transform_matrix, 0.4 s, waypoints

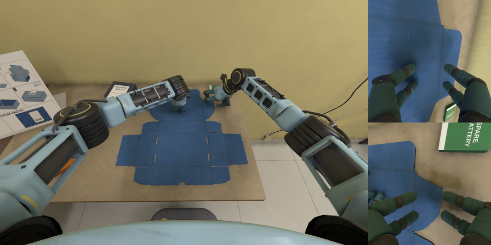R 632 -139 20, 22 37 -90, 12 -93 -36, 36, tips 19 -26 111, 19 26 111, -19 26 111, -19 -26 111. L 634 23 31, 50 1 -87, 87 2 50, 47, tips 19 33 131, 19 -30 130, -19 -30 131, -19 34 131. Base. Head 0 56. Camera 122 -1 600, 56 0 -83, 0 -100 0
right matrix: 0.969 0.117 0.217 0.632 0.028 -0.927 0.375 -0.139 0.245 -0.357 -0.901 0.020; gripper: 0.036; thumb: 0.019 -0.026 0.111; index: 0.019 0.026 0.111; middle: -0.019 0.026 0.111; ring: -0.019 -0.026 0.111
left matrix: -0.023 0.866 0.499 0.634 1.000 0.021 0.010 0.023 -0.002 0.500 -0.866 0.031; gripper: 0.047; thumb: 0.019 0.033 0.131; index: 0.019 -0.030 0.130; middle: -0.019 -0.030 0.131; ring: -0.019 0.034 0.131
base: 0.000 0.000 0.000
head: -0.002 0.976

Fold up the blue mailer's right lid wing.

right matrix: 0.970 0.098 0.224 0.632 0.007 -0.925 0.379 -0.139 0.244 -0.366 -0.898 0.010; thumb: 0.019 -0.027 0.111; index: 0.019 0.025 0.111; middle: -0.019 0.025 0.111; ring: -0.019 -0.027 0.111
left matrix: -0.025 0.863 0.505 0.636 1.000 0.024 0.010 0.024 -0.003 0.505 -0.863 0.026; gripper: 0.053; index: 0.019 -0.036 0.131; middle: -0.019 -0.036 0.132
